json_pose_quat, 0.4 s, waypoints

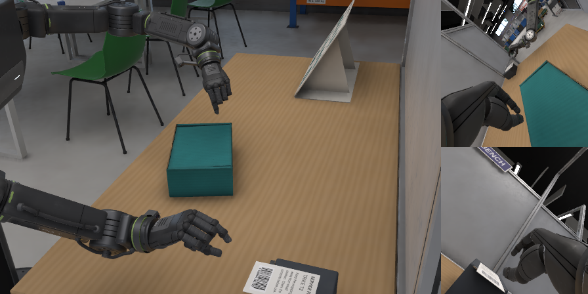R 650 -451 129, 86 -22 -47, 44 -16 88, 14, tips 12 21 105, 13 58 105, 5 37 63, -8 34 55, -18 33 50. L 629 61 151, 17 -17 -97, -18 96 -21, 0, tips 12 -31 105, 14 -47 106, 5 -36 63, -8 -34 55, -18 -33 50. Base. Camera 686 -1084 664, -4 88 -48, 100 2 -4
{"right": {"position": [0.650, -0.451, 0.129], "rotation": [0.400, 0.689, 0.509, 0.327], "gripper": 0.014, "thumb": [0.012, 0.021, 0.105], "index": [0.013, 0.058, 0.105], "middle": [0.005, 0.037, 0.063], "ring": [-0.008, 0.034, 0.055], "little": [-0.018, 0.033, 0.050]}, "left": {"position": [0.629, 0.061, 0.151], "rotation": [0.077, -0.099, 0.987, -0.096], "gripper": 0.000, "thumb": [0.012, -0.031, 0.105], "index": [0.014, -0.047, 0.106], "middle": [0.005, -0.036, 0.063], "ring": [-0.008, -0.034, 0.055], "little": [-0.018, -0.033, 0.050]}, "base": [0.000, 0.000, 0.000]}

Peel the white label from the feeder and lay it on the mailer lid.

{"right": {"position": [0.673, -0.458, 0.083], "rotation": [0.402, 0.686, 0.514, 0.322], "index": [0.012, 0.058, 0.106], "little": [-0.018, 0.033, 0.049]}, "left": {"position": [0.628, 0.061, 0.150], "thumb": [0.013, -0.031, 0.105], "index": [0.014, -0.047, 0.105], "ring": [-0.008, -0.034, 0.056]}}
